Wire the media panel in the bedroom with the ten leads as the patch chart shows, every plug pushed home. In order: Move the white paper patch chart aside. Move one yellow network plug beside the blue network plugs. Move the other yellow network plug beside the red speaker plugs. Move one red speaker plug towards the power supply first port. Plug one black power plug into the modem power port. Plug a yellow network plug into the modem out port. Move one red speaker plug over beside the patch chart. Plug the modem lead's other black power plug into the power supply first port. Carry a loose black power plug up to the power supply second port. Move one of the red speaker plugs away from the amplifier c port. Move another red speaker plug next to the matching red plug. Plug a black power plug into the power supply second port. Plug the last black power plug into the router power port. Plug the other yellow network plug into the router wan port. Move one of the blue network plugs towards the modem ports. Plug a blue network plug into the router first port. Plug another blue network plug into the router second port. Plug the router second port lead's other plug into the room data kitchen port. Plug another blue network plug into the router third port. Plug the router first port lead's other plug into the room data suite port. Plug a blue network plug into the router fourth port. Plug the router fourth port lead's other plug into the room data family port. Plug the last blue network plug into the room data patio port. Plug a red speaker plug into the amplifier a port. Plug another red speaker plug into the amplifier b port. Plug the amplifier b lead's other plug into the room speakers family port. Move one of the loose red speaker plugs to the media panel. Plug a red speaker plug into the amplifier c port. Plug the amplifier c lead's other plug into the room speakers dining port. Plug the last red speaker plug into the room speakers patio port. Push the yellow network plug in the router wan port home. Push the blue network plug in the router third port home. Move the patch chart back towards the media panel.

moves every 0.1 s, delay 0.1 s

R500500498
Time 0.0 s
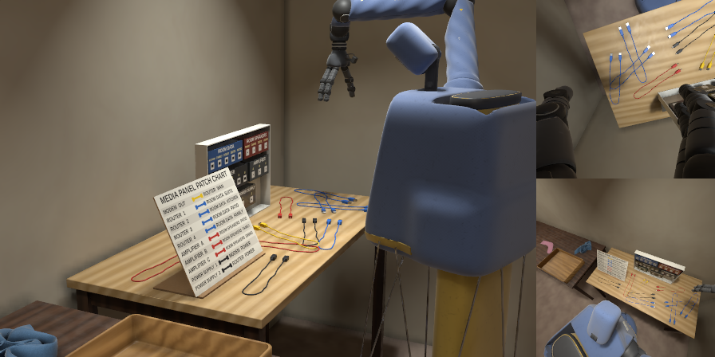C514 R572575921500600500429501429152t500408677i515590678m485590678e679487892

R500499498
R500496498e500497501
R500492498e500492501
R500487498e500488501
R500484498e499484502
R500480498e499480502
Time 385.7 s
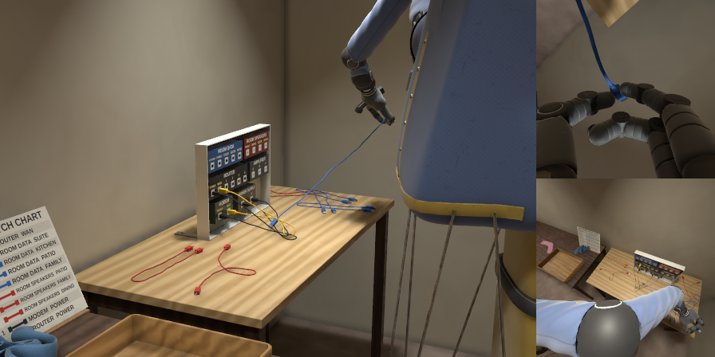C514 R616594901543564564451458576000t500474665i515501671m485475619e618461780

hold
hold
hold
hold
hold
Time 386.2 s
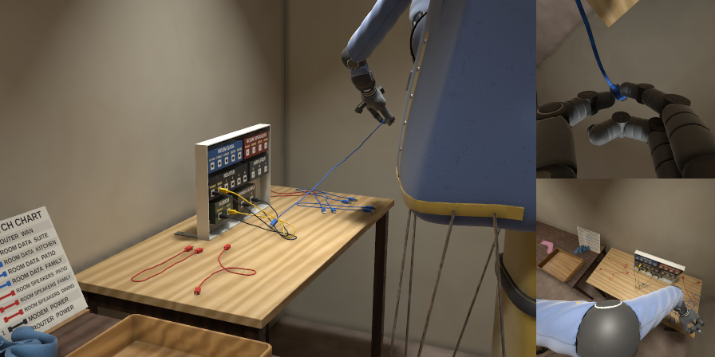C514 R616594901543564564451458576000t500474665i515501671m485475619e618461780

hold
hold
hold
hold
hold
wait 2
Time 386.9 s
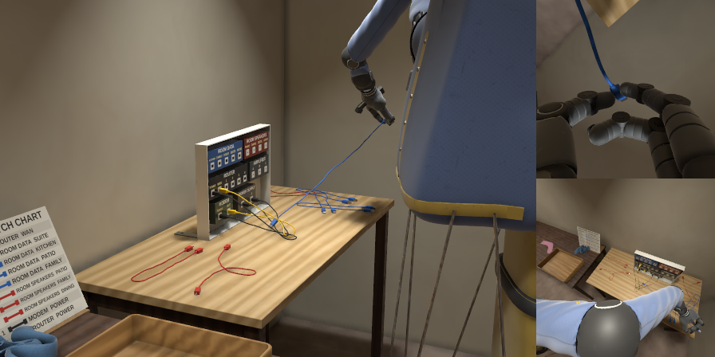C514 R616594901543564564451458576000t500474665i515501671m485475619e618461780

hold
hold
hold
hold
hold
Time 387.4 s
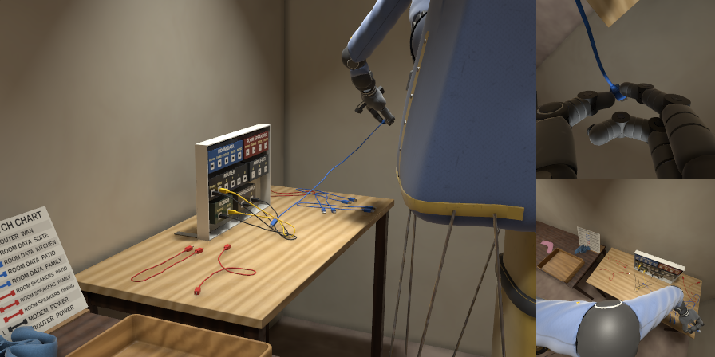C514 R616594901543564564451458576000t500474665i515501671m485475619e618461780

R501498499
R502496500
R503495501501499500500
R503495502
R503495502
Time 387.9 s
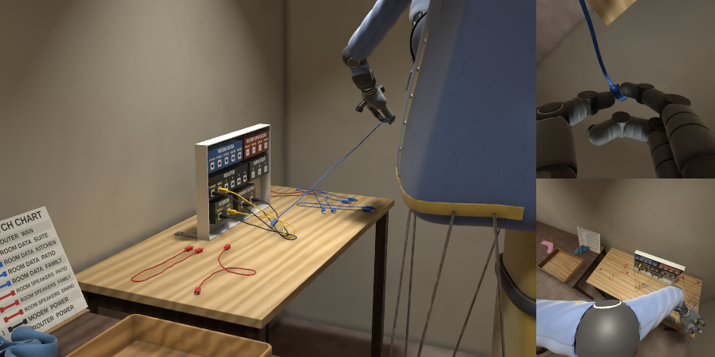C514 R616593902543564564450457575000t500474665i515501671m485475619e619460779

R503495502
R503495501
R503495501500499500500
R503495502
R503495502501499499500
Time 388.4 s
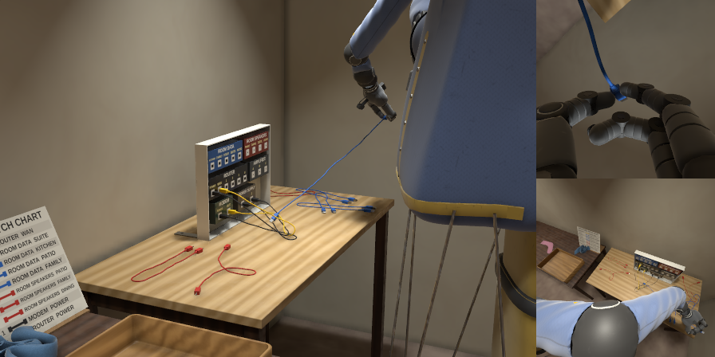C514 R617590904542564565449457575000t500474665i515501671m485475619e619459778

R503495501e495505503
R503496501
R503495502
R503495502
R503494501
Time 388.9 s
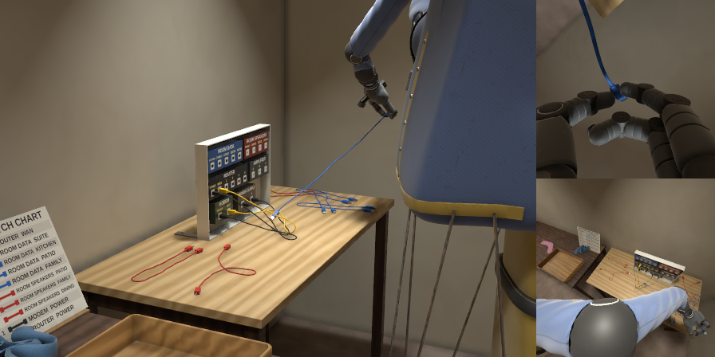C514 R618588905542563565448457574000t500474665i515501671m485475619e618458778

R503495501501499500500
R503495502
R503495502
R503494502
R503495501
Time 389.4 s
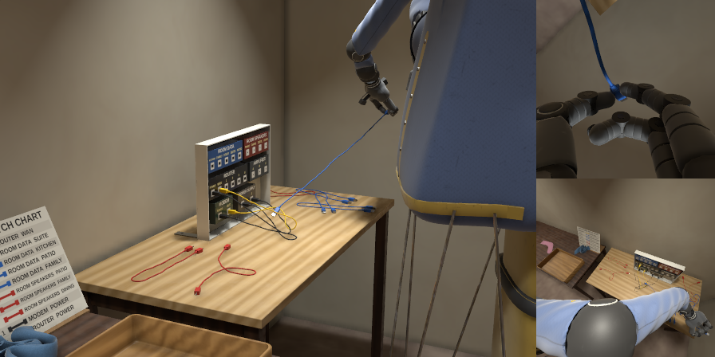C514 R619586907542562566448457573000t500474665i515501671m485475619e618457778

R503495501500499499500
R503495501
R503495502
R503495502501500500500
R503495501
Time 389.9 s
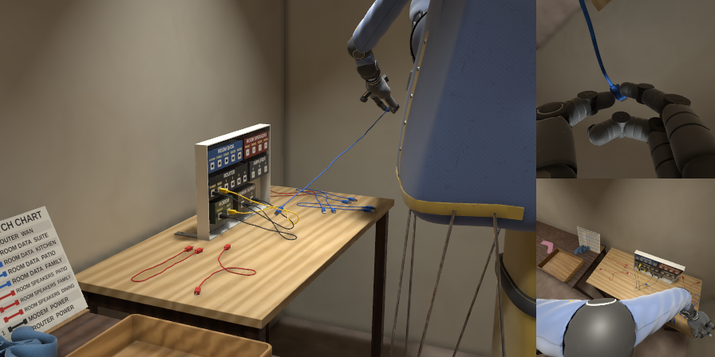C514 R620583909542561567447457573000t500474665i515501671m485475619e619456777

R503496501
R502497500
hold
hold
hold
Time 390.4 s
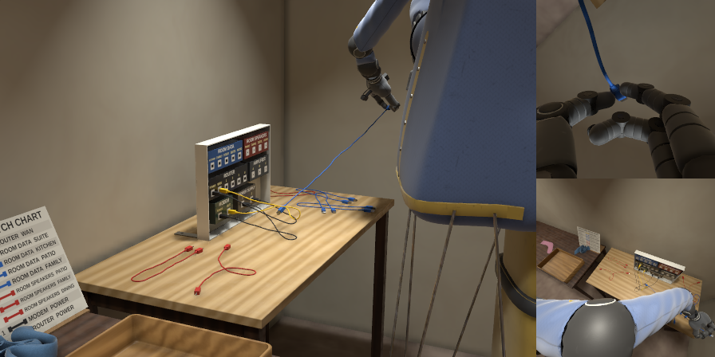C514 R621582909542561567447457573000t500474665i515501671m485475619e619455777

R501500498
hold
hold
hold
hold
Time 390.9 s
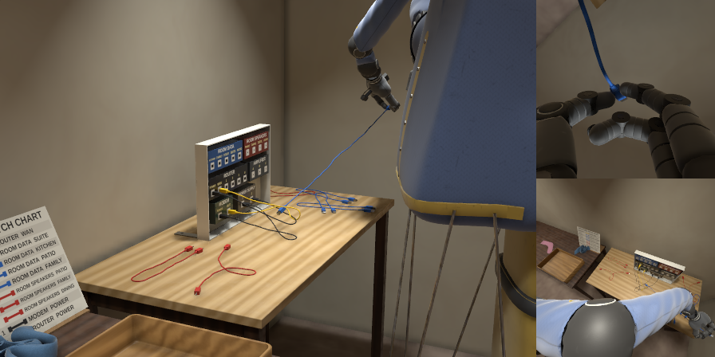C514 R621582909542561567447457573000t500474665i515501671m485475619e619455777

hold
hold
hold
hold
hold
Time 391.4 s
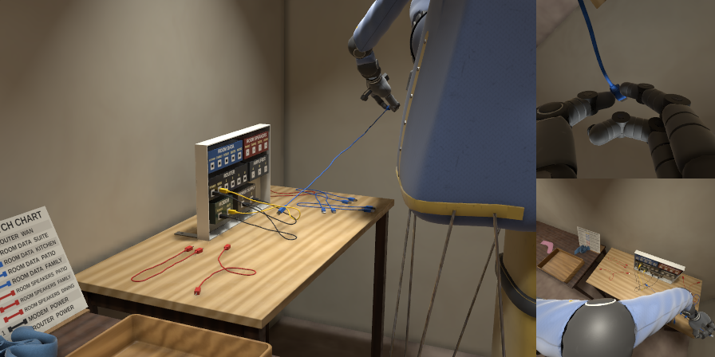C514 R621582909542561567447457573000t500474665i515501671m485475619e619455777

hold
hold
hold
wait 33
R495499494501498500500
R488497489501497499500
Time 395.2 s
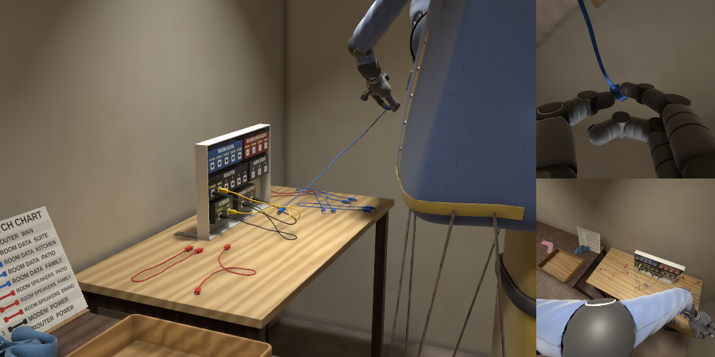C514 R621582909542561567447457573000t500474666i515501671m485475619e619455777

R481496484501496499500
R476495481502496499500e493495498
R471494476502495499500
R466493473502494499500
R464493472503493499500
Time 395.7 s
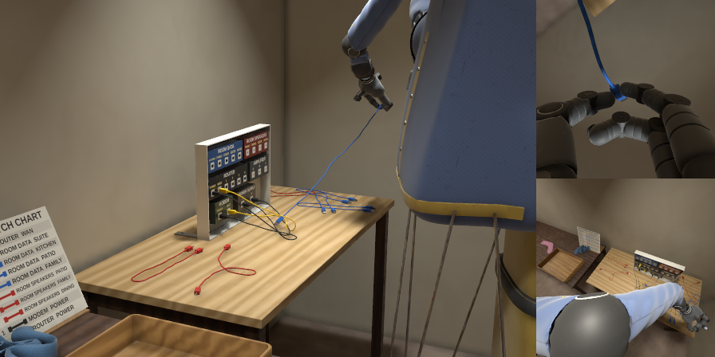C514 R608580900537558572440456567000t500474666i515501671m485475619e617448774

R464493472503493499500e492494497
R465494472503493499500e491495498
R464494472503493499500e491496499
R464493472503493499500e492496499
R465492472503493499500e492497499
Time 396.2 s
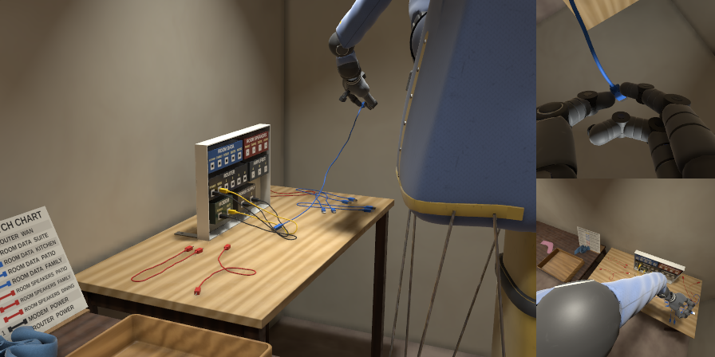C514 R588576886529553580431454556000t500474666i515501671m485475619e613443771

R465491473503493499500e492497498
R465490473503492499500e492496498
R465489473504491499500e492496498
R464488474504491499500e493495498
R465488474504491500500e493496497
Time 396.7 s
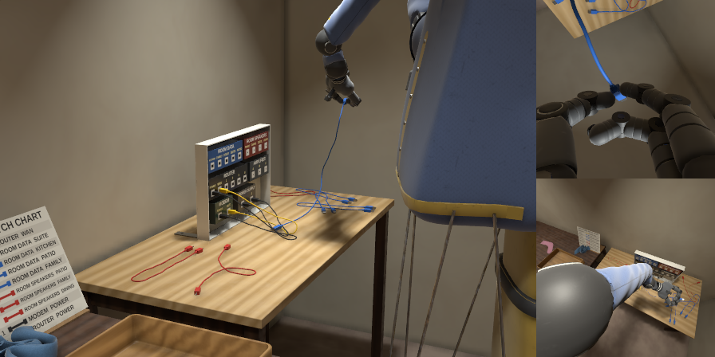C514 R571571874519548586424453544000t500474666i515501671m485475619e609439769

R465486474504491500500e493495496
R466485474505490500500e494494496
R466484475505490500500e494494496
R466485475505490500500e494495497
R465485475505489499500e494495496
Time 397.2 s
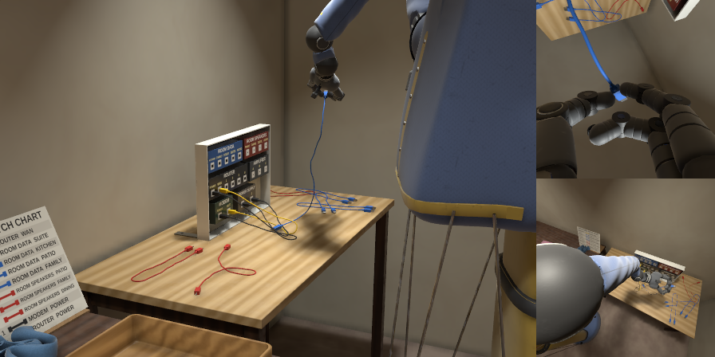C514 R549563860503540591417450525000t500474666i515501671m485475619e605434765

R465484475505489499500e494494496
R466484475505489500500e494495496
R466484475505490500500e495495496
R467485476505490500500e495496496
R471487479504491500500e496496497
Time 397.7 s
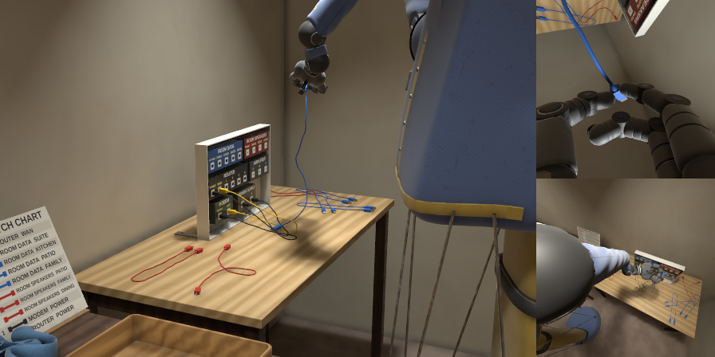C514 R530555847486532594413450504000t500474666i515501671m485475619e601430762

R477490482504492500500e497496498
R484493487503494500500e498498498
R489495490502496501500e499499499
hold
R499499496
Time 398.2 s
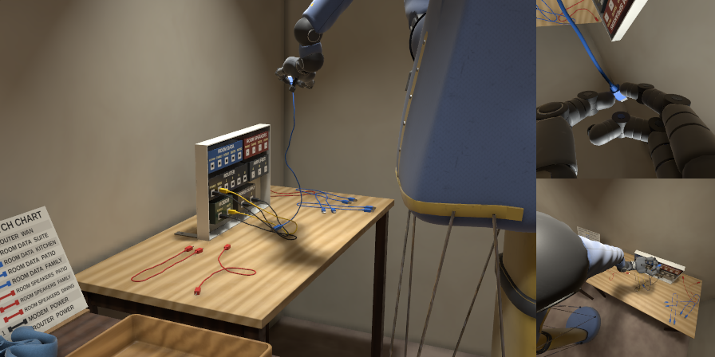C514 R520550841477528593413451493000t500474666i515501671m485475619e599428761

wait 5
R501500497
hold
hold
hold
R503494500
R504488502
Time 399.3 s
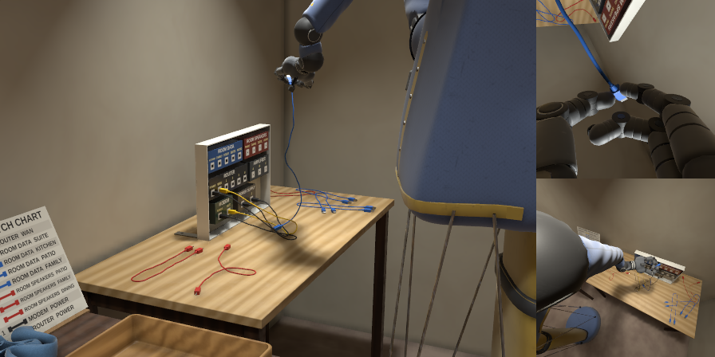C514 R520550840476527593414450492000t500474666i515501671m485475619e599428761

R506481505
R508477507501500500500
R509474508e523491491
R509475508e532498496
R508474509501500500500e531499497
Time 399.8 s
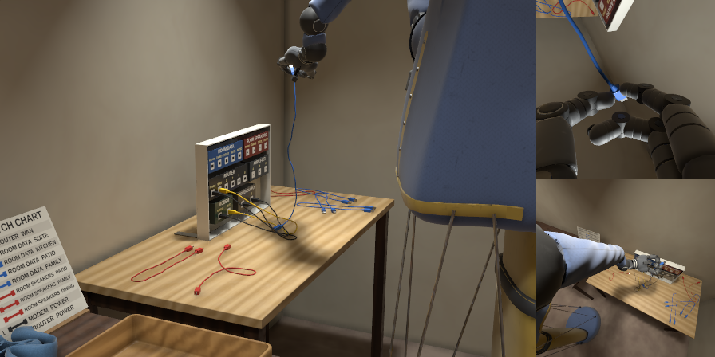C514 R523540844476527593414450492000t500474666i515501671m485475619e611422756

R509474509e532502498
R508474508501500500500e534505499
R508474508e530503497
R509474507501500500500e530505498
R510473507502500500500e533509500
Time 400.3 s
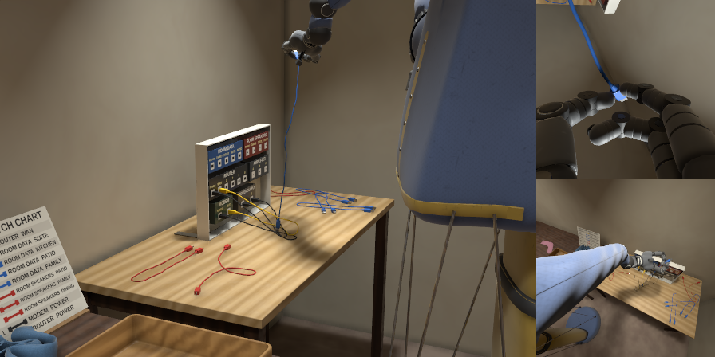C514 R527526850476526594414451492000t500474666i515501671m485475619e627422753

R511475507e530507498
R512475507e529508497
R512475506502500501500e532511499
R513475506e529509497
R514475506e529510497
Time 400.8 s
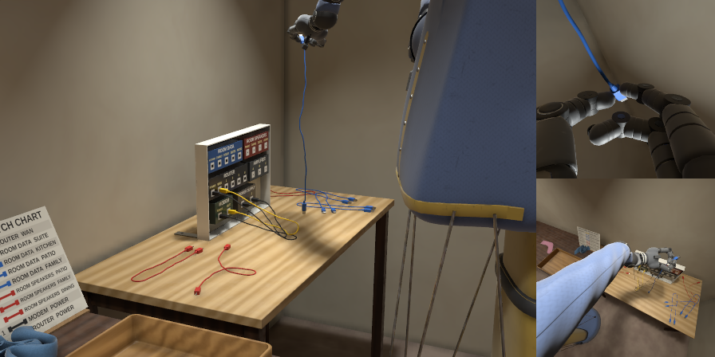C514 R533513854476523594414450490000t500474666i515501671m485475619e643425751

R513476505501500500500e531515499
R512479504502500500500e524512499
R511482504e515505497
R508485503e512504498
R505489501e513509502
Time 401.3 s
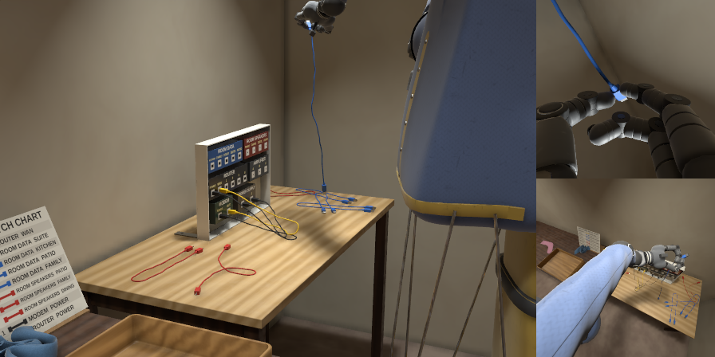C514 R539502858476521595414450490000t500474666i515501671m485475619e655428749

R503494500e508510504
hold
hold
R501500498
hold
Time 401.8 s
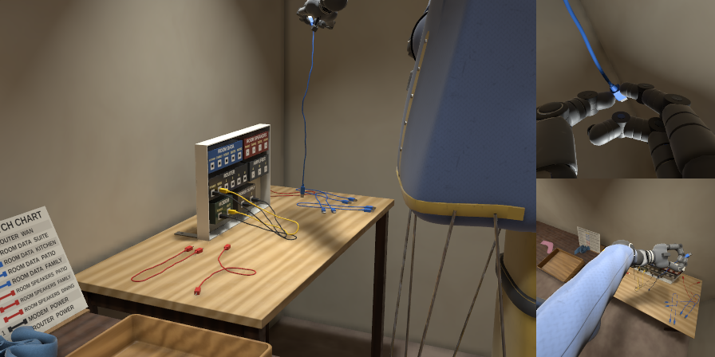C514 R540500859476521595414450490000t500474666i515501671m485475619e657430749

hold
hold
hold
hold
hold
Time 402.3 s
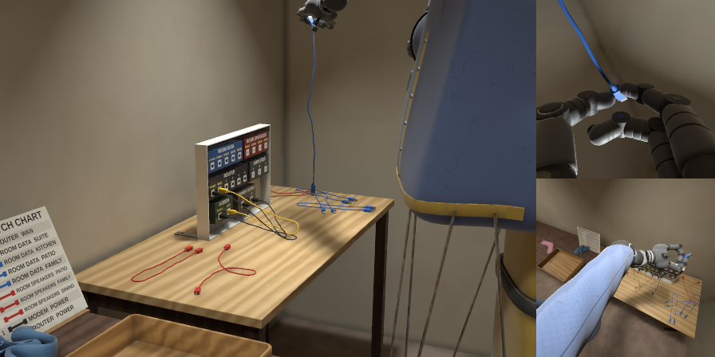C514 R540500859476521595414450490000t500474666i515501671m485475619e657430749

hold
hold
hold
hold
hold
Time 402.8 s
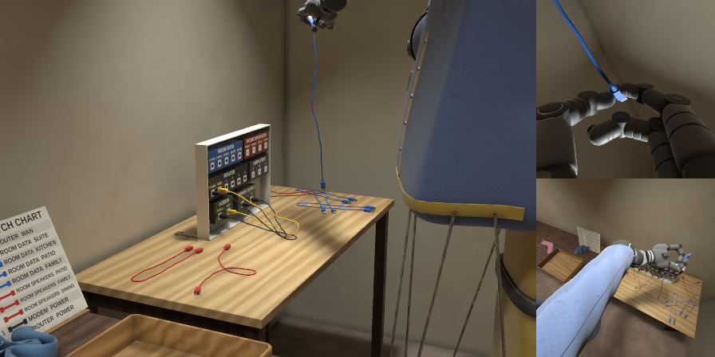C514 R540500859476521595414450490000t500474666i515501671m485475619e657430749

hold
hold
hold
hold
hold
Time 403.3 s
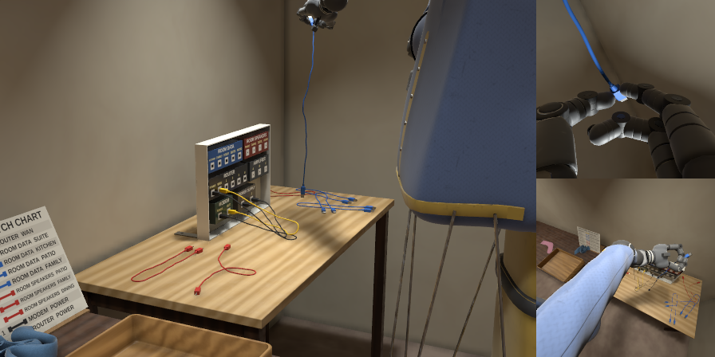C514 R540500859476521595414450490000t500474666i515501671m485475619e657430749

hold
hold
hold
hold
hold
